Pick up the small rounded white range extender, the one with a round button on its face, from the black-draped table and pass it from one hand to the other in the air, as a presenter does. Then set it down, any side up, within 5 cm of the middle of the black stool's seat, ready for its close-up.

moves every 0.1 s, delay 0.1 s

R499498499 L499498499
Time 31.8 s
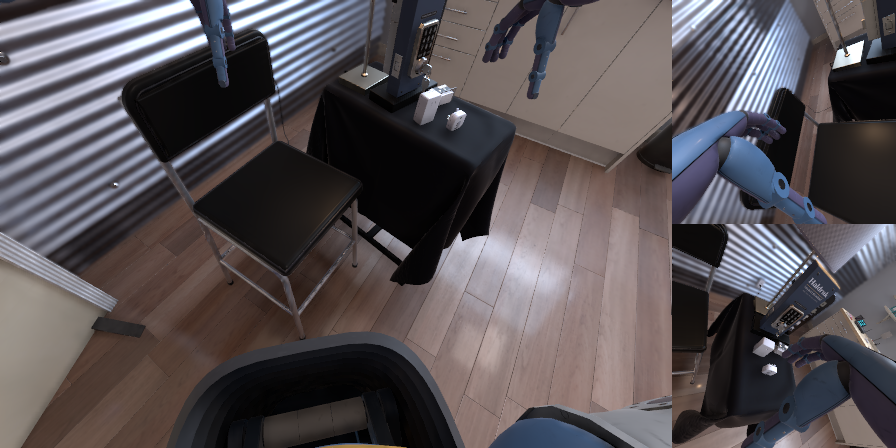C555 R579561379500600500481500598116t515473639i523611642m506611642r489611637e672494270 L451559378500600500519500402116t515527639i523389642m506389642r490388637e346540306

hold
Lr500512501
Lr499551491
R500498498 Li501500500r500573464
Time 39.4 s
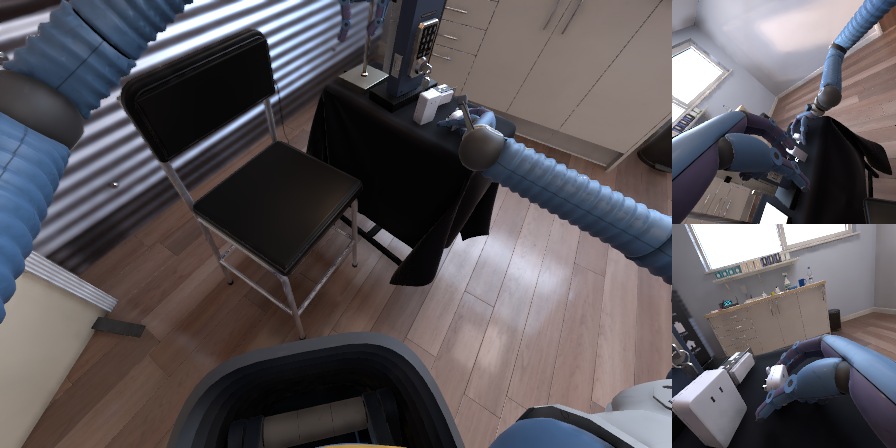C555 R582613419471549582592489539054t515506644i524575643m506575642r491532570e668601287 L509555404521598500402521499042t515487644i524430642m506431642r491469571e392560335

Ri499486496r500500496
Rt501525501i499484496m500484495r500501496
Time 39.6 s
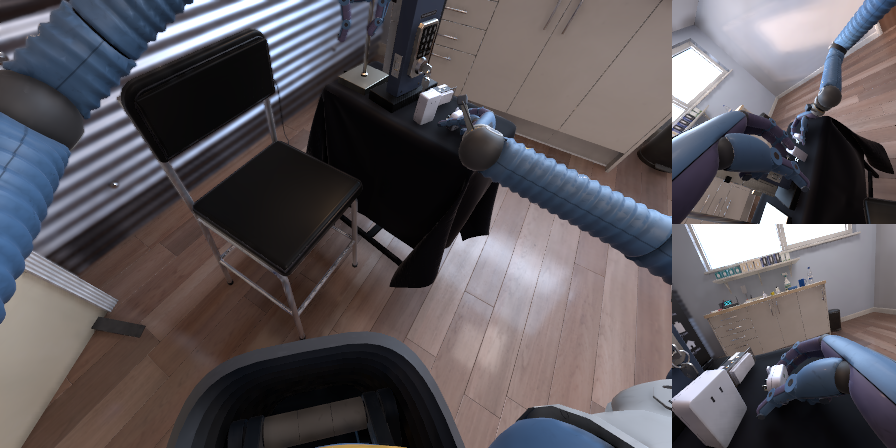C555 R582613419471549582592489539051t515510645i523575642m506575642r491532567e668601287 L509555404521598500402521499042t515487644i524430642m506431642r491469571e392560335

Ri499483496
Rt501523501i498483496m499484495r500501497
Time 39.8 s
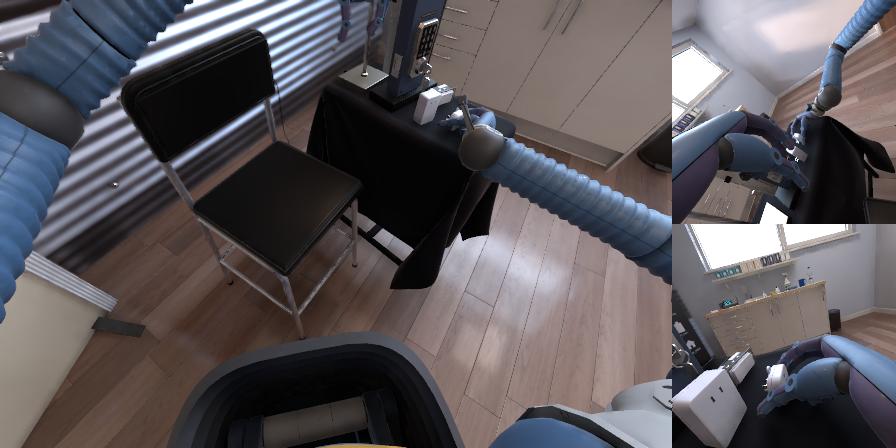C555 R582613419471549582592489539050t515511645i524575642m507575642r491532564e668601287 L509555404521598500402521499042t515487644i524430642m506431642r491469571e392560335

Rr500501497
hold
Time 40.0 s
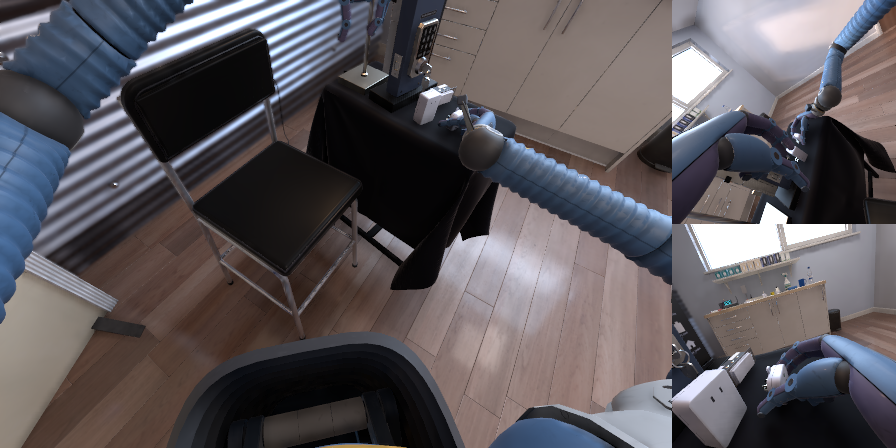C555 R582613419471549582592489539049t515511646i524575642m506575643r491533563e668601287 L509555404521598500402521499042t515487644i524430642m506431642r491469571e392560335

R500496498r500501497
R500492497
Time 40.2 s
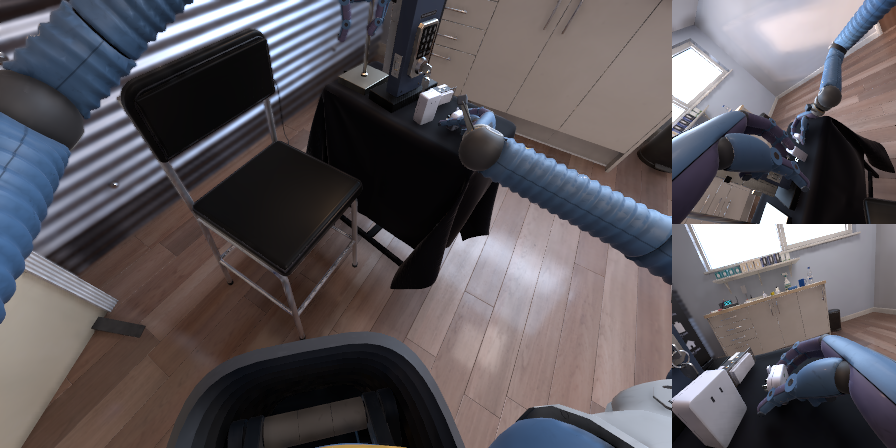C555 R582613419471549582592489539049t515512646i524575643m506575643r491534561e668601287 L509555404521598500402521499042t515487644i524430642m506431642r491469571e392560335

R502484495500499500500t500521500r500501498
R505475492500497500500r500502498
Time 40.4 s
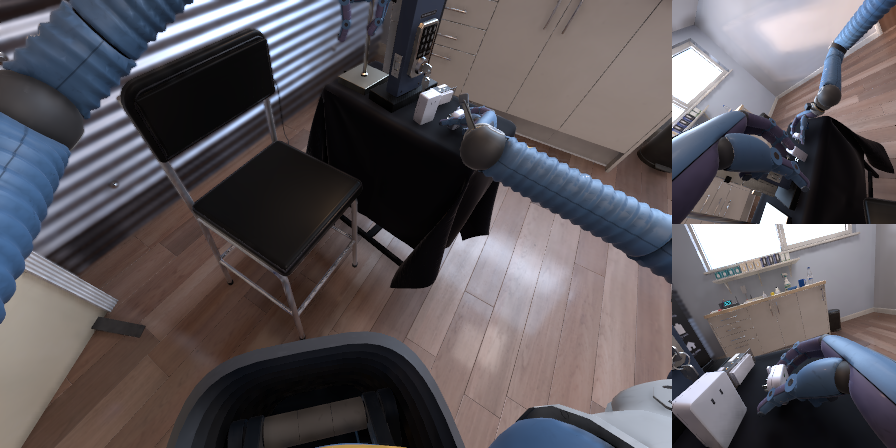C555 R582611419471549582592489539049t515512646i524575643m506575643r491534559e668601287 L509555404521598500402521499042t515487644i524430642m506431642r491469571e392560335

R505467488500494500500 L499498498
R502462485500491500500e520460488
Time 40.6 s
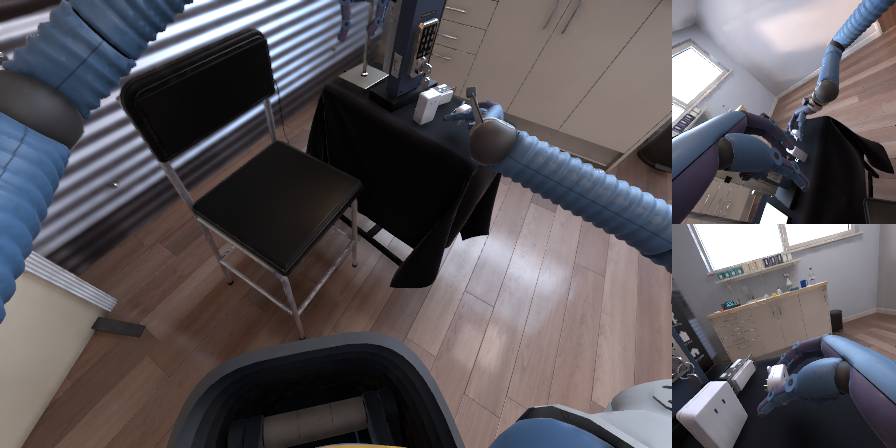C555 R584606417468549581590490541049t515511645i524575643m506575643r491535558e670597286 L509555404521598500402521499042t515487644i524430642m506431642r491469571e392560335

R492463485500488500500
R480468487500485500500
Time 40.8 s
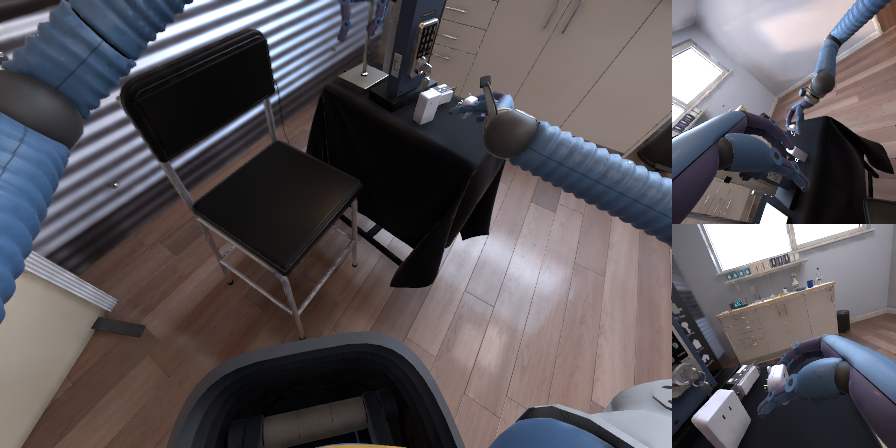C555 R583598414463549579587489548049t515511645i524575643m506575643r491536558e675589283 L509555404521598500402521499042t515487644i524430642m506431642r491469571e391560335

R466476490500483500500
R457481493500483500500
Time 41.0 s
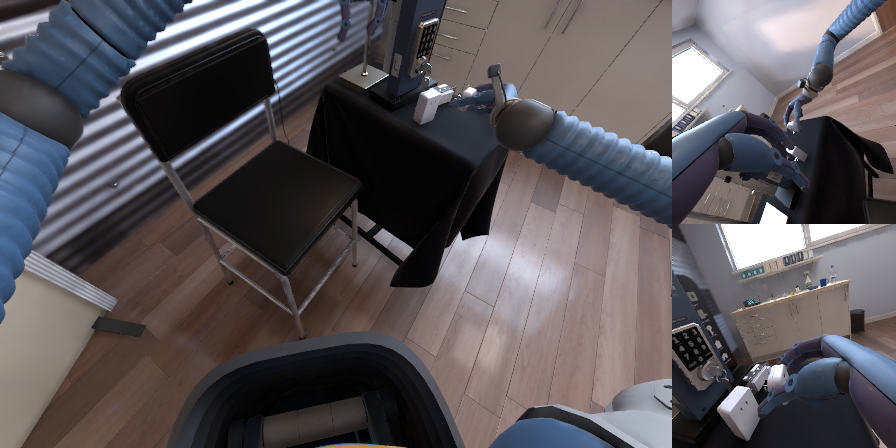C555 R578592411454549574581490557049t515511645i524575643m506575643r491536558e677583282 L509555404521598500402521499042t515487644i524430642m506431642r491469571e391560335

R450484494500483500500e489514517
R448484494500482500500 L499498499
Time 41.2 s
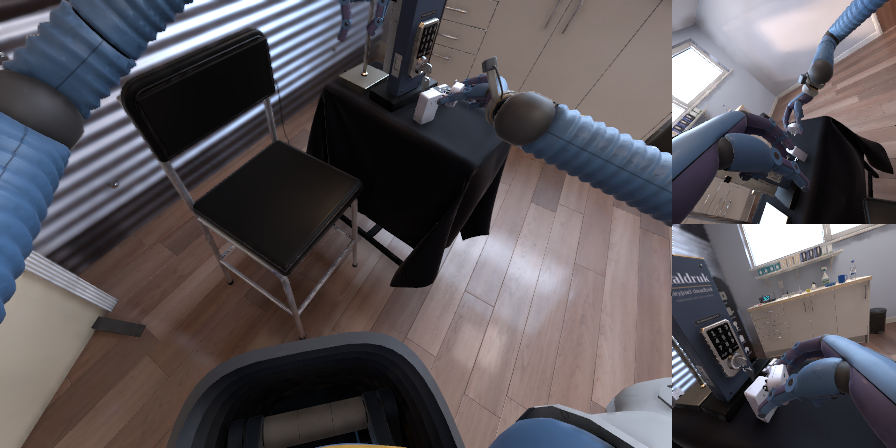C555 R568589410445549568574490567049t515511645i524575643m506575643r491536558e676584284 L509555404521598500402521499042t515487644i524430642m506431642r491469571e391560335

R448483494500482500500
R448485495500482501500
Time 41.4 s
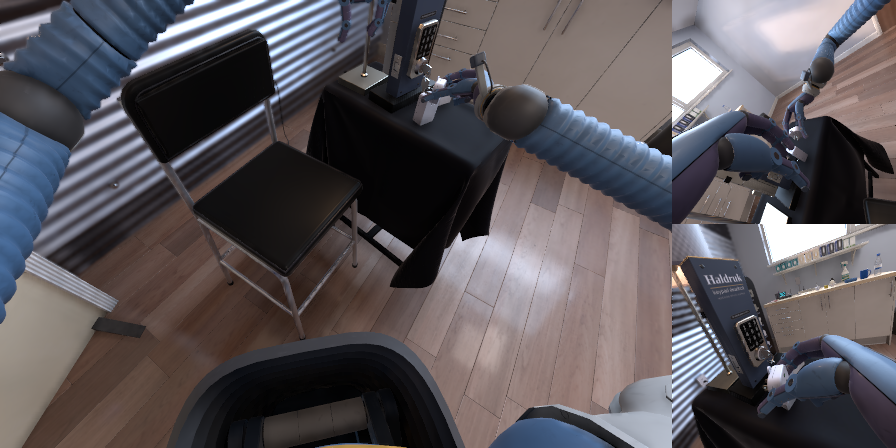C555 R556587408437549560565490576049t515511645i524575643m506575643r491536558e673587288 L509555404521598500402521499042t515487644i524430642m506431642r491469571e391560335

R448485496500482501500e482515526
R448485495500482500500e481511528
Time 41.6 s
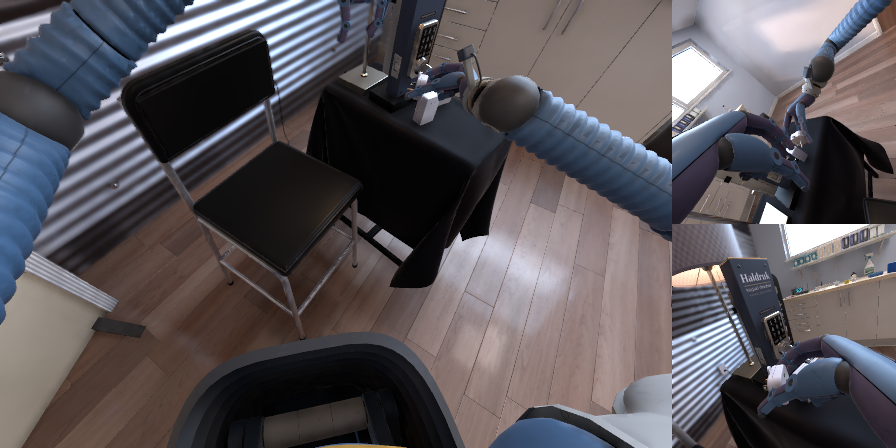C555 R545584407430549552554490583049t515511645i524575643m506575643r491536558e669591293 L509555404521598500402521499042t515487644i524430642m506431642r491469571e391560335

R448484495500482500500e478510530 L500498498
R448484495500482500500e476510531
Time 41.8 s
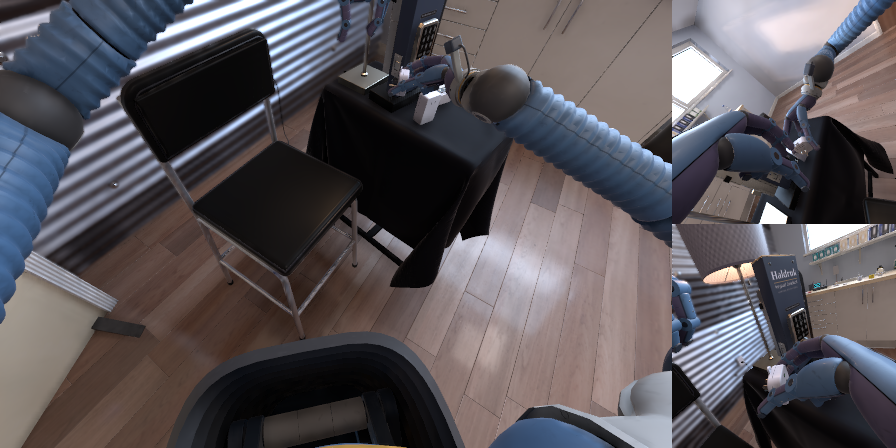C555 R534581406424549542543490590049t515511645i524575643m506575643r491536558e666593299 L509555404521598500402521499042t515487644i524430642m506431642r491469571e391560335

R451486496500484500500e476508530
R457488496501486501500e478506526 L499498499
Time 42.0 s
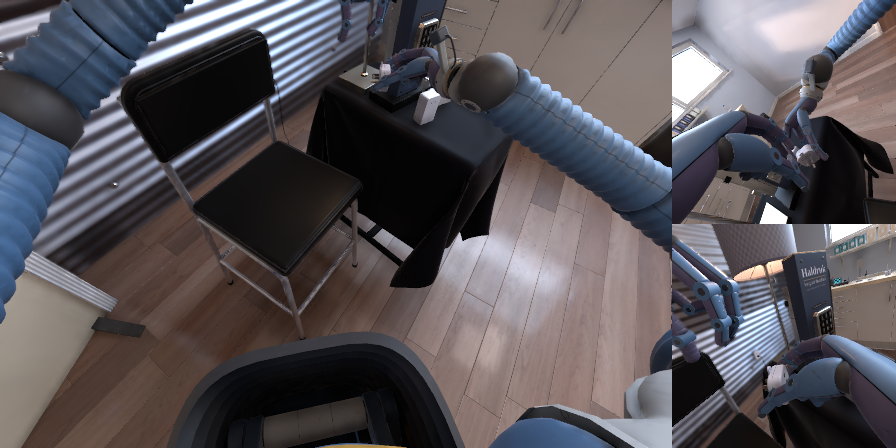C555 R523578404419549532531490594049t515511645i524575643m506575643r491536558e661595306 L509555404521598500402521499042t515487644i524430642m506431642r491469571e392560335

R466489497501488501500
R477493497500492500500
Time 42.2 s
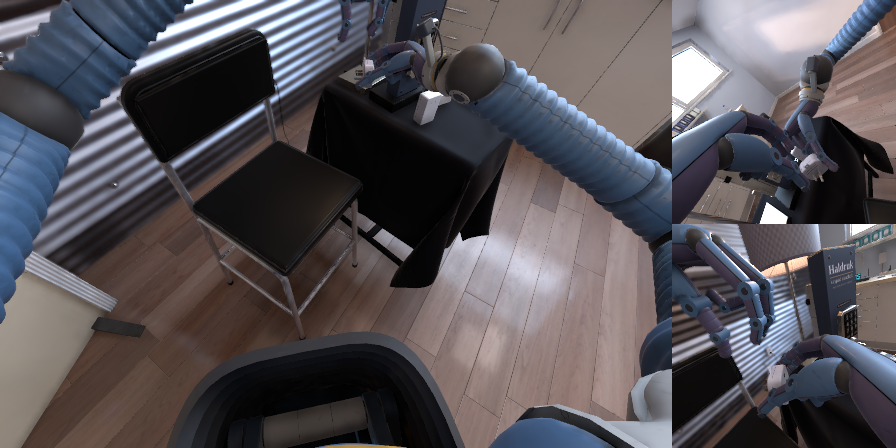C555 R514576403416549525522490597049t515511645i524575643m506575643r491536558e656596311 L509555404521598500402521499042t515487644i524430642m506431642r491469571e392560335

R488495498500496500500
R495497498
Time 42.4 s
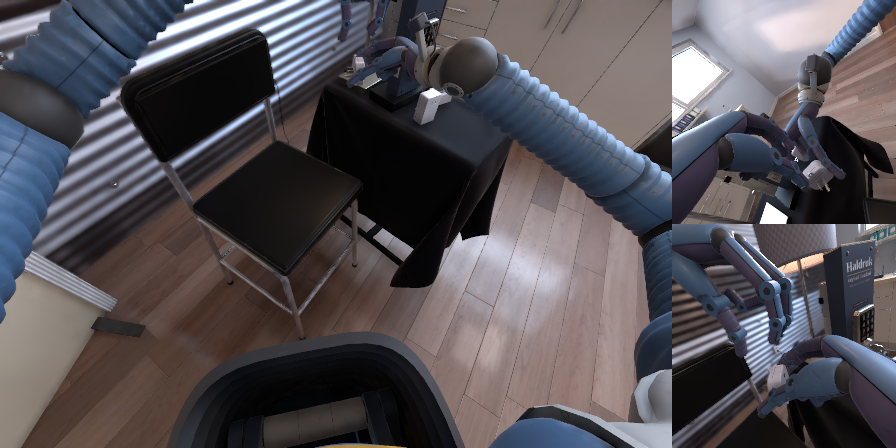C555 R511575403415549520518490598049t515511645i524575643m506575643r491536558e653596315 L509555404521598500402521499042t515487644i524430642m506431642r491469571e392560335

hold
hold
R499498499
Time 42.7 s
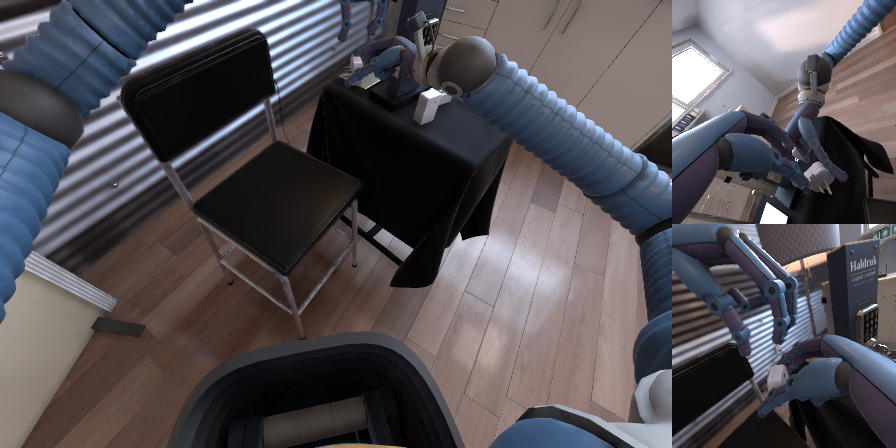C555 R510575403415549520517490598049t515511645i524575643m506575643r491536558e652596315 L509555404521598500402521499042t515487644i524430642m506431642r491469571e392560335

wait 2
L499500499500501500500
Rt501521500i499484496 L500503499
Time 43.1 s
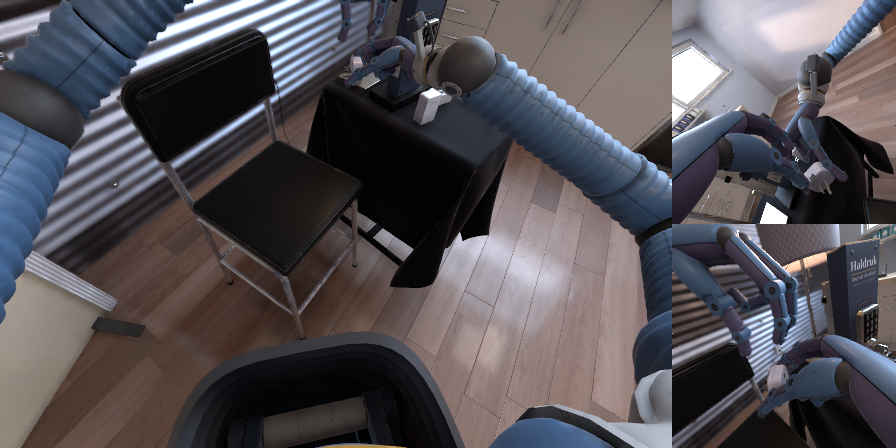C555 R510575403415549520517490598049t515511645i524575643m506575643r491536558e652596315 L509555404521598500402521499042t515487644i524430642m506431642r491469571e392560335

L500508500501502500500
L500514500502502499500
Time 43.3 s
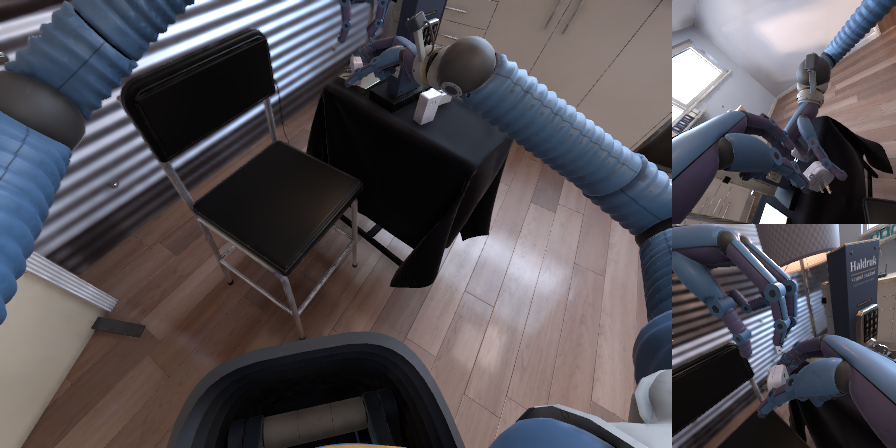C555 R510575403415549520517490598049t515511645i524575643m506575643r491536558e652596315 L509555404521598500402521499042t515487644i524430642m506431642r491469571e392561335

L500518500502502499500
L500521499501502500500
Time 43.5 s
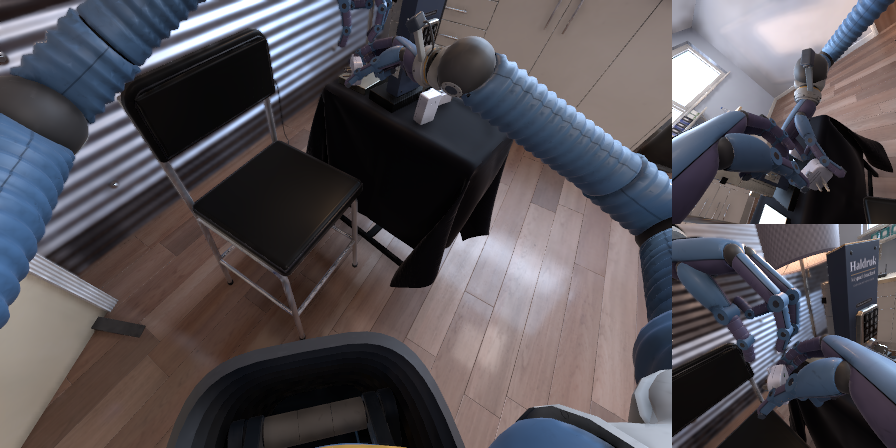C555 R510575403415549520517490598051t515510645i524575643m506575643r491536558e652596315 L510559405522598501402522501042t515487644i524430642m506431642r491469571e392563335

L500518499501502500500e501511499
L500515498t499500500
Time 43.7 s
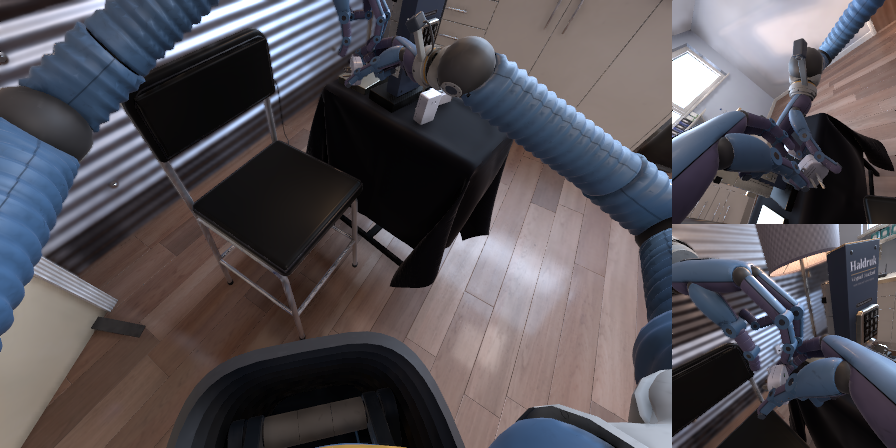C555 R510575403415549520517490598051t515510645i524575643m506575643r491536558e652596315 L510563405522598502402522503042t515487644i524430642m506431642r491469571e392566334

L499509498t499496500i500503500m500504500
L499506498t500492500i500507500m500507500
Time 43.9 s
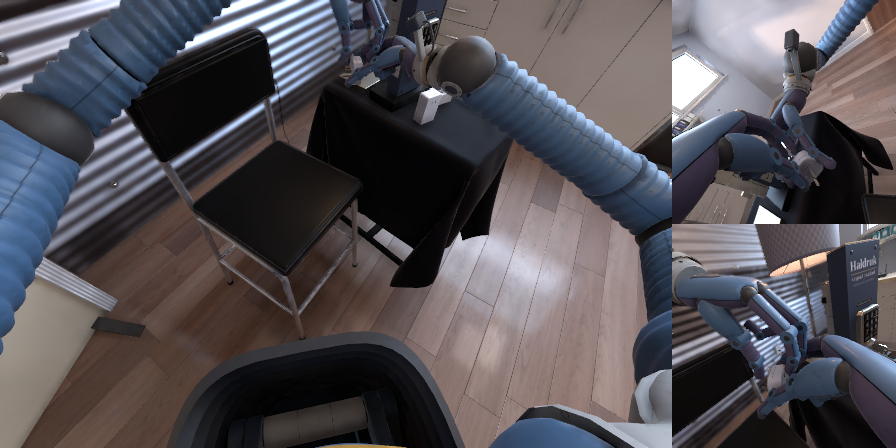C555 R510575403415549520517490598051t515510645i524575643m506575643r491536558e652596315 L510567405522598502402522504042t515487644i524430642m506431642r491469571e391568334

Lt500489500i500510500m500510500
Rt502522501m500485495 Lt500488500i500511500m500510500
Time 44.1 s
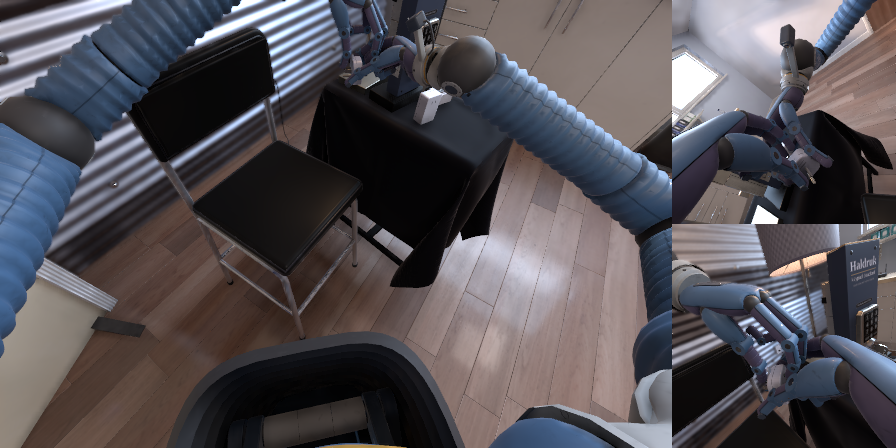C555 R510574403415549520517490598051t514510645i524575643m506575643r491536558e652596315 L510568405522598502402522504038t515485644i524431642m506433642r491469571e391569333

L500500499t499500500i500505500m500505500
Lt500496500i499502499m500502499
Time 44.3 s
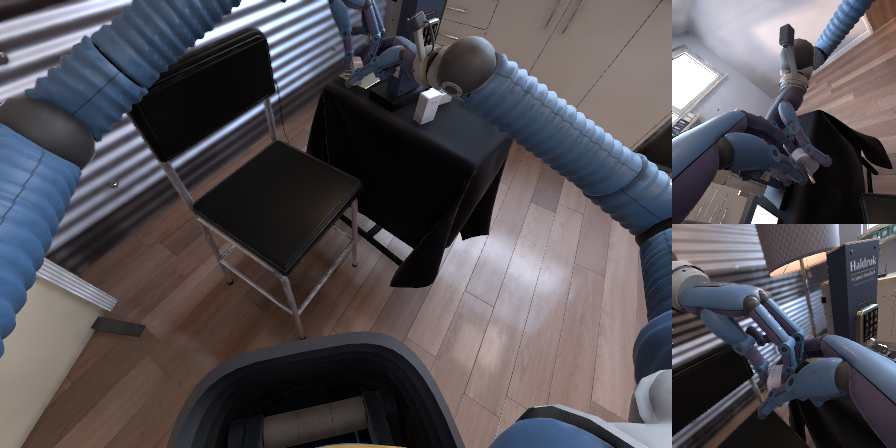C555 R510575403415549520517490598051t514510645i524575643m506575643r491536558e652596315 L510569405522598502402522504024t515478644i524438643m506440642r491469571e391569333

L499501499t501486500i498506497m500505497r500499497
Lt502474499i498509496m500508495r500500496
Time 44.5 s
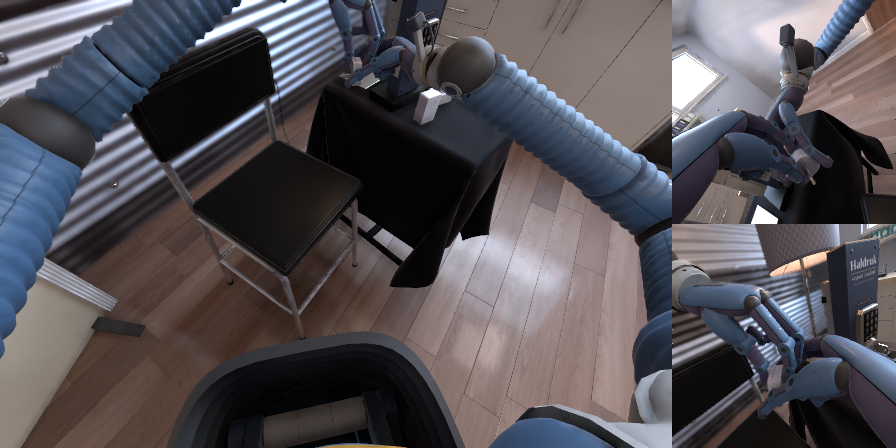C555 R510575403415549520517490598050t514510645i524575643m506576643r491536558e652596315 L510569405522598502402522504024t515479644i524439643m506441643r491469571e391569333

Lt501474499i498512496m500510495r500500496
Rt503521501 Lt501475498i498514495m500513494r500500496
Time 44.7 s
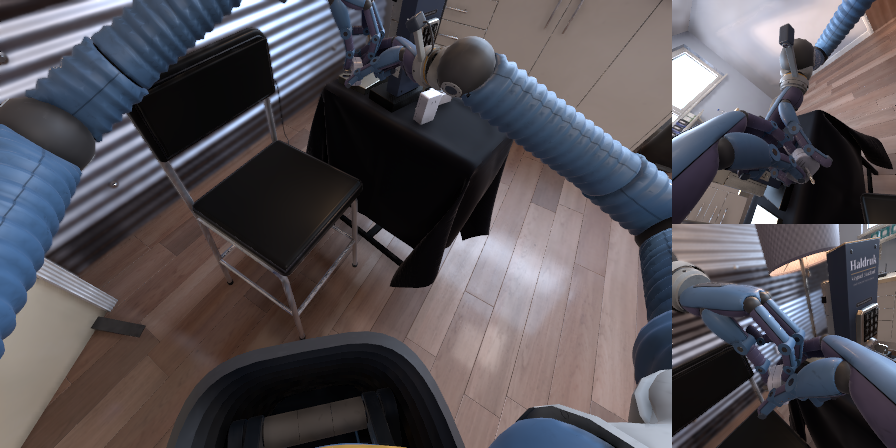C555 R510575403415549520517490598050t514510645i524575643m506576643r491536558e652596315 L510569405522598502402522504020t515475645i523438642m506440642r491468568e391569333

Lt501477498r500499496
Rt502515501i499489498m500489497
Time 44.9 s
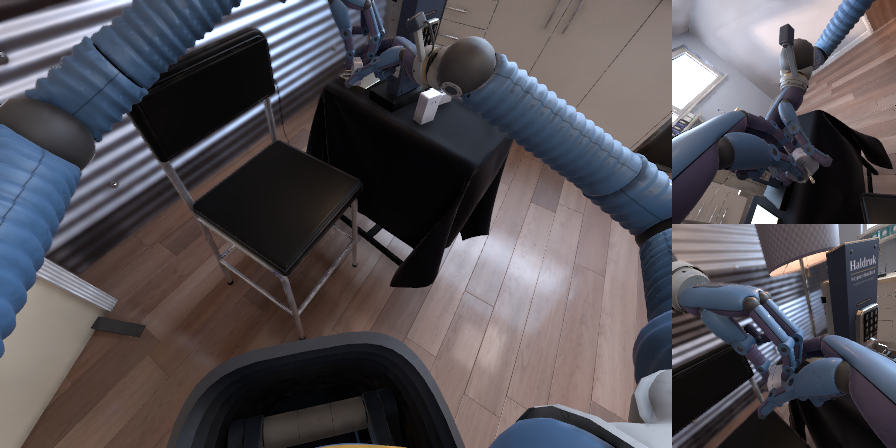C555 R510575403415548520517490598050t514510645i524575643m506576643r491536558e652596315 L510569405522598502402522504019t515473645i523438642m506440642r491468566e391569333

Rt500504500i500497499m500497499 Lr500499497
Rt499500500i500501500m500501500 Lr500499497
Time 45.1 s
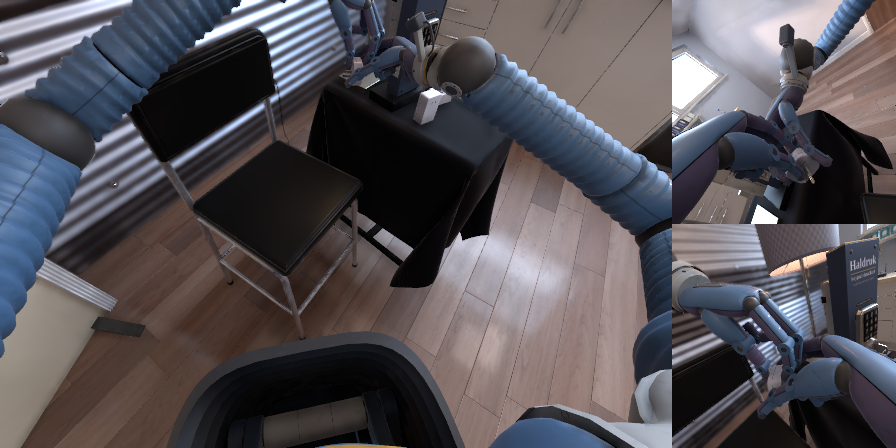C555 R510575403415548520517490598050t514510645i524575643m506575643r491536558e652596315 L510569405522598502402522504019t515473645i523438642m507440642r491468564e391569333

Rt500499500
Lr500499497
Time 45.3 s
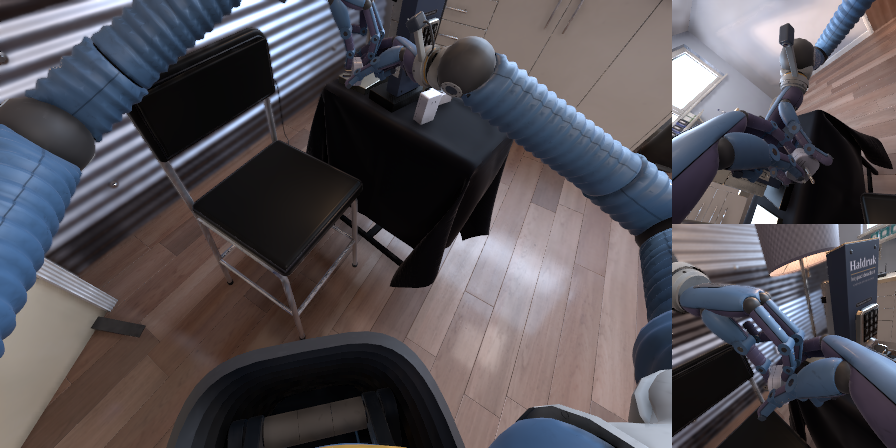C555 R510575403415548520517490598054t513508644i524577643m506577643r491536558e652596315 L510569405522598502402522504019t515473645i523438642m507440642r491467561e391569333

Rt501500500i500501500m500501500
Rt501498500i500503500m500503500
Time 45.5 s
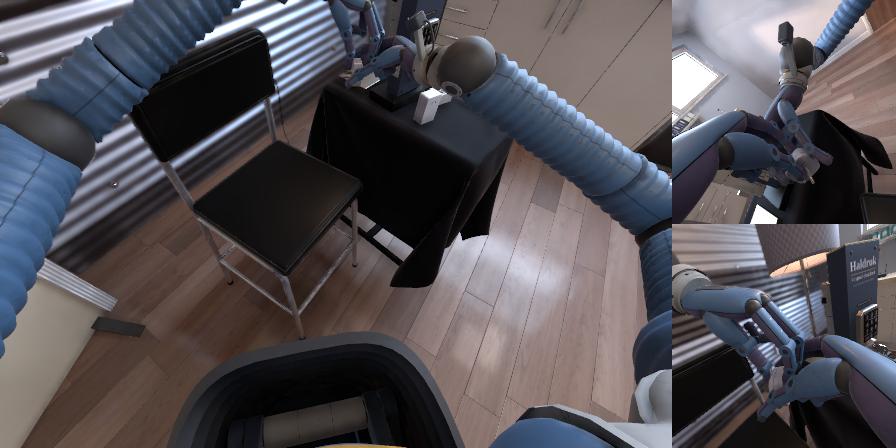C555 R510574403415548520517490598055t513507644i524577643m506578643r491536558e652596315 L510569405522598502402522504019t515473645i523438642m507440642r491466559e391569333

Rt501493499i500507499m500507499r500498504 Lr499498499
Rt501490498r500498506
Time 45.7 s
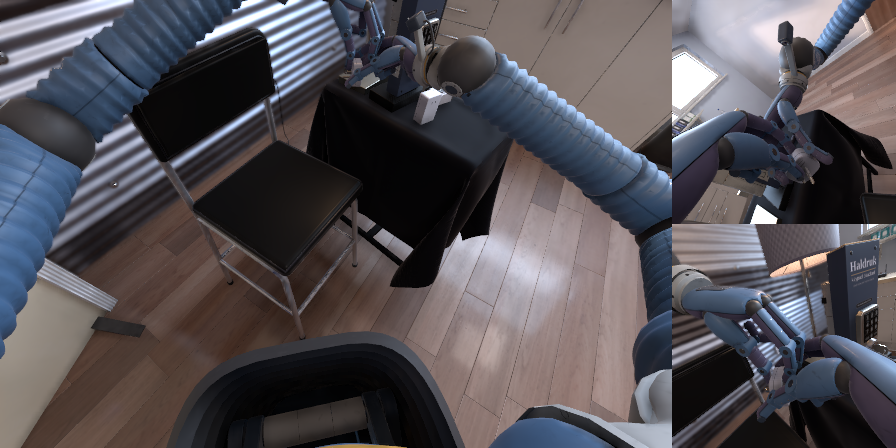C555 R510574403415548520517490598057t514507644i524578643m506579643r491536558e652596315 L510570405522598502402522504019t515473645i523438642m507440642r491466559e391569333

Rt501493498r500498506
Rt501497499i500501500m500501500r500499507
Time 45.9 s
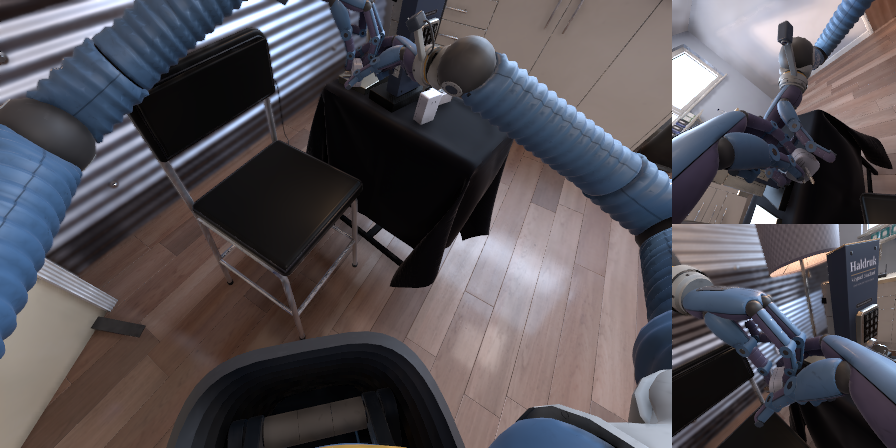C555 R510574403415548520517490598067t514501643i524583642m506584642r491534561e652596315 L510570405522598502402522504019t515473645i523438642m507440642r491464558e391569333

Rr500498506
Rr500498505
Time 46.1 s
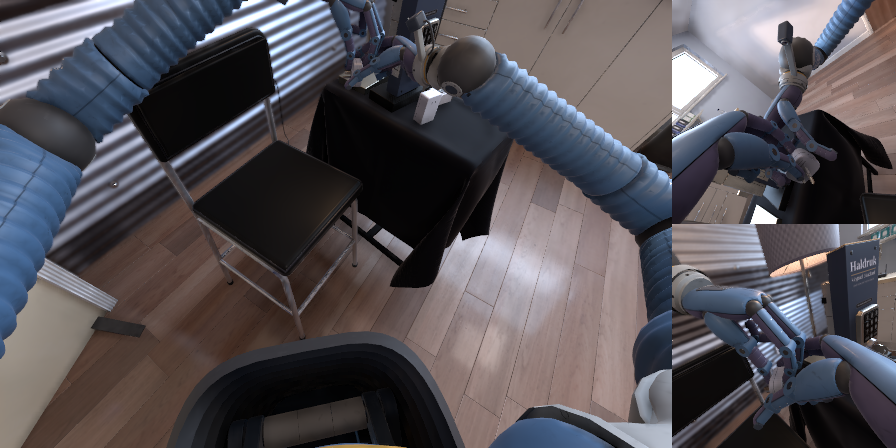C555 R510574403415549520517490598071t515498642i524584642m506585642r491533566e652596315 L510570405522598502402522504019t515473645i523438642m507440642r490464558e391569333

Rr500499503
hold
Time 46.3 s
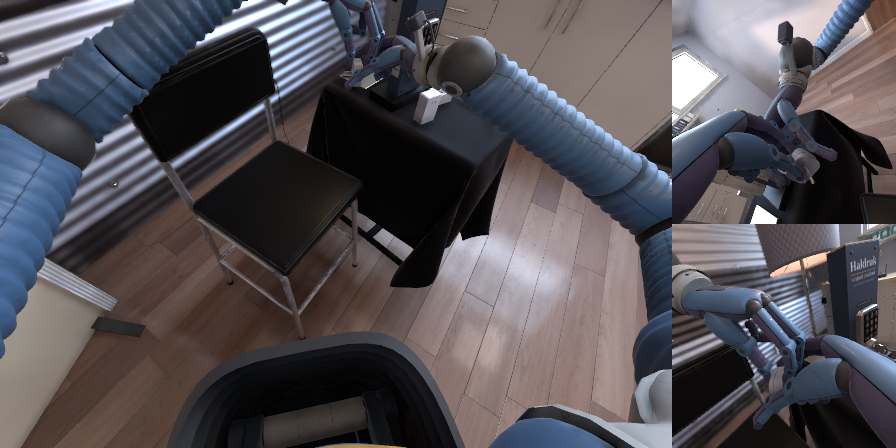C555 R510574403415549520517490598071t515498642i524584642m506585642r491532569e652596315 L510570405522598502402522504019t515473645i523438642m507440642r490464558e391569333

Rr500500501
R500498499
R502498499
R505498500
